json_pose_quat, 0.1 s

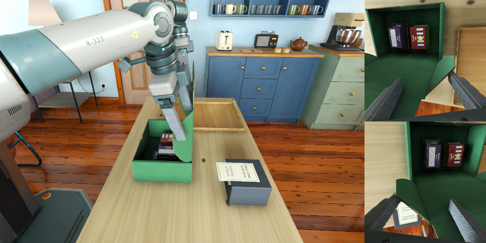R 772 -120 230, 25 25 -93, 13 95 29, 104. L 773 120 239, 19 -26 -95, -11 95 -28, 96. Base. Camera 784 -594 497, -3 87 -50, 100 4 1
{"right": {"position": [0.772, -0.120, 0.230], "rotation": [0.118, 0.083, 0.980, 0.140], "gripper": 0.104}, "left": {"position": [0.773, 0.120, 0.239], "rotation": [0.084, -0.070, 0.984, -0.138], "gripper": 0.096}, "base": [0.000, 0.000, 0.000]}

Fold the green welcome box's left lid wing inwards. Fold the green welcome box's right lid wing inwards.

{"right": {"position": [0.758, -0.114, 0.217], "rotation": [0.146, 0.205, 0.953, 0.167]}, "left": {"position": [0.764, 0.113, 0.239], "rotation": [0.053, -0.154, 0.976, -0.142], "gripper": 0.089}}
